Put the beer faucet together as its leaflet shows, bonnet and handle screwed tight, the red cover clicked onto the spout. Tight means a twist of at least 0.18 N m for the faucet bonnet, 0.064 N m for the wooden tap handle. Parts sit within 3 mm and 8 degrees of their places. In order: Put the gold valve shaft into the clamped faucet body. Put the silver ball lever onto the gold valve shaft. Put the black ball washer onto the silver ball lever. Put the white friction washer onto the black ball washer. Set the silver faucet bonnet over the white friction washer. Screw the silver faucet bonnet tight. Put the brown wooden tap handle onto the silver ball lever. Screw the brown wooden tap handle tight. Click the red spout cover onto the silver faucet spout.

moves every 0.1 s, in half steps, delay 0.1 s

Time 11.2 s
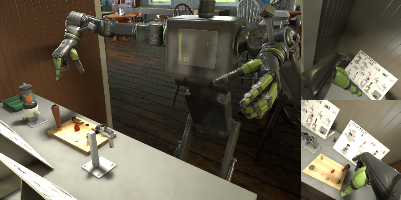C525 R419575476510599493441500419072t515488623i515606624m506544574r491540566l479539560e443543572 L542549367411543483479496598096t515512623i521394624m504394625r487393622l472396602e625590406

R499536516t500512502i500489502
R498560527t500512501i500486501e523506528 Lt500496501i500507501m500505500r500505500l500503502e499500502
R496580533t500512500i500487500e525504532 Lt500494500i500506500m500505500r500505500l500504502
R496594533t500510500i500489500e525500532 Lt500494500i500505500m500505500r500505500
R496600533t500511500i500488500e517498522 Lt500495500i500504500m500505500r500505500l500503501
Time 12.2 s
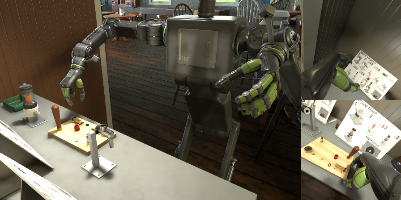C525 R417610486510599493441500419025t515518625i515571626m506543574r491540566l479539560e449543580 L542549367411543483479496598073t515497624i521409625m504409625r488408622l472406607e625590406

R501502498t500502499i500495499l500500499 Lt500495500i500505500m500505500r500505500l500508501
Rt500506498i501488497m500500498r499501498l500500498 Lt500495500i500505500m500505500r500505500l500507500
Rt500502499i500498499m500501500r499500500l500499500 Lt500495500i500505500m500505500r500505500l500506500
Rt500508499i500496499m500500499r500500499l500500499 Lt500495500i500505500m500505500r500505500l500505500
Rt501513498i501492498m500500497r500500497l500500497 Lt500496500i500505500m500505500r500505500l500506500
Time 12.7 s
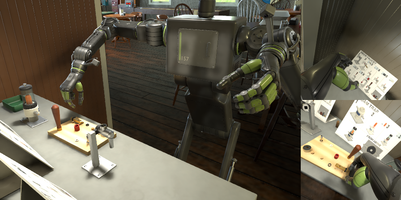C525 R417612486510599493441500419010t515527623i516561624m506544573r490540565l479539559e448544578 L542549367411543483479496598058t515490624i521417625m504417625r488416622l473423609e625590406

Rt501514496i502488496l501500497 Lt500496500i500505500m500505500r500505500l500506500
Rt500495502i499507502m500500502r500500502l500500502 Lt500496500i500505500m500505500r500505500l500505500
Rt499490503m500500502r500500502l500500502 Lt500496500i500505500m500505500r500505500l500505500
Rm500500502r500500502l500500502 Lt500496500i500505500m500505500r500505500l500505500
Rm500500501r500500501l500500501 Lt500496500i500505500m500505500r500505500l500505500
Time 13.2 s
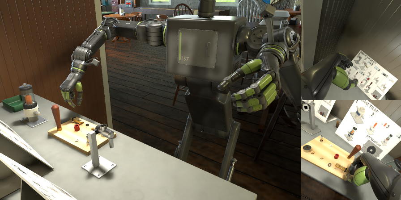C525 R417612486510599493441500419002t516534623i516559624m506544573r490540564l479539558e448544578 L542549367411543483479496598045t515484624i521425626m504424625r488424622l472431609e625590406

Lt500496500i500505500m500505500r500505500l500505500
L504498500t500495500i500505500m500505500r500505500l500505500
Lt500495500i500505500m500505500r500505500l500505500
Lt500495500i500506500m500505500r500505500l500505500
L503498502t500495500i500506500m500505500r500505500l500505500
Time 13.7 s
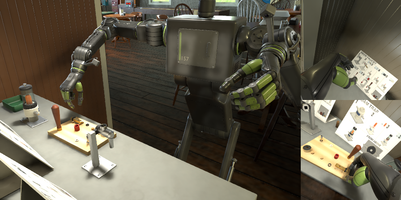C525 R417612486510599493441500419011t515528624i515565625m506544574r490540566l478539559e448544578 L542549367411543483479496598030t515477624i521433626m504432625r488432622l472439609e625590406

Lt500495500i500506500m500505500r500505500l500505500
Lt500495500i500506500m500505500r500505500l500504500
Lt499495500i500506500m500505500r500505500
Lt499495500i500506500m500505500r500505500
L503498499t500495500i500506500m500505500r500505500
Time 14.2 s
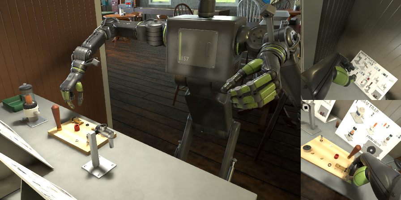C525 R417612486510599493441500419011t515528624i515565625m506544574r490540566l478539559e448544578 L542549367411543483479496598012t515469624i521443626m504441625r488440622l472447609e625590406

Lt500495500i500505500m500505500r500505500
Lt500495500m500505500r500505500
R503504495 Lt500495500m500504500r500504500
R505516484 Lt500494500
R504528474 Lt500498499i500501499
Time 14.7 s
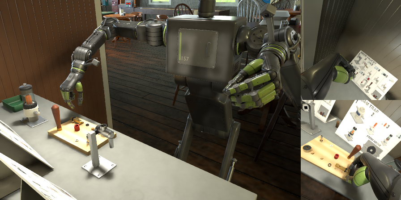C525 R417612485510599493441500419011t515528624i515565625m506544574r490540566l478539559e448544578 L542549367411543483479496598000t515462625i521449626m504448626r488448622l472447609e625590406

R504536470 Lt501493498i500504499m500502499
R503536472 Lt501496498i500502499m500501499
R504532482 Lt501495498i500501499m500501499
R502526492
R503522499
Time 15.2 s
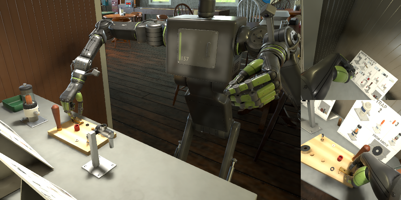C525 R417622478510599493441501419011t515528624i515565625m506544574r490540566l478539559e442545570 L542549367411543483479495598000t515459624i521449626m504450625r488449622l472447609e625590406

R503518502
hold
R502500501
hold
Rt500506500i500496500
hold
